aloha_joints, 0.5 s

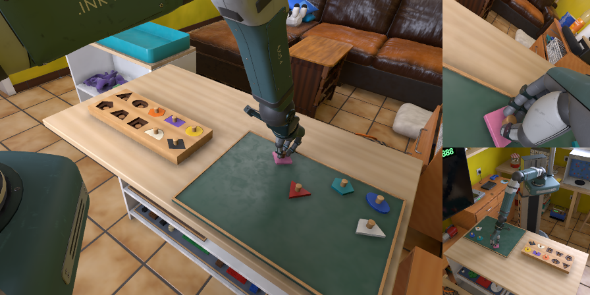R joints 57 69 83 -10 9, 427 -532 35, 8 4 -100, 44 -90 0, 9, tips 15 34 124, 24 58 126, 6 58 125. Torso joints 729. Base. Camera -133 -208 559, 74 -18 -64, -20 -98 5
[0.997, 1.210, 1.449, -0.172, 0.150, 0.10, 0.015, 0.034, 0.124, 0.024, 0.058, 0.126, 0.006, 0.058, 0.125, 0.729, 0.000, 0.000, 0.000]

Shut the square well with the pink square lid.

[0.997, 1.183, 1.468, -0.162, 0.157, 0.00, 0.016, 0.038, 0.123, 0.024, 0.056, 0.125, 0.006, 0.057, 0.124, 0.729, 0.000, 0.000, 0.000]
